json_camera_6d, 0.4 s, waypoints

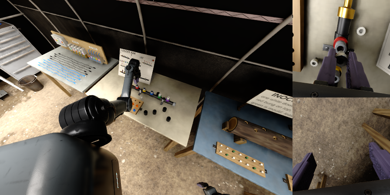R 342 572 569, 0 58 82, -29 -78 55, 94. L -96 -156 964, 0 58 82, 47 -72 51, 22. Base. Head 73 55. Camera 1656, 0 -58 -82
{"right": {"position": [0.342, 0.572, 0.569], "rotation": [-0.958, 0.233, -0.164, -0.285, -0.784, 0.552], "gripper": 0.094}, "left": {"position": [-0.096, -0.156, 0.964], "rotation": [-0.883, -0.384, 0.270, 0.469, -0.721, 0.510], "gripper": 0.022}, "base": [0.000, 0.000, 0.000], "head": [1.282, 0.958]}

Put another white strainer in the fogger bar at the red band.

{"right": {"position": [0.342, 0.572, 0.569], "rotation": [-0.958, 0.233, -0.164, -0.285, -0.784, 0.551], "gripper": 0.094}, "left": {"position": [-0.098, -0.142, 0.982], "rotation": [-0.883, -0.385, 0.270, 0.470, -0.721, 0.510], "gripper": 0.000}, "base": [0.000, 0.000, 0.000], "head": [1.281, 0.958]}
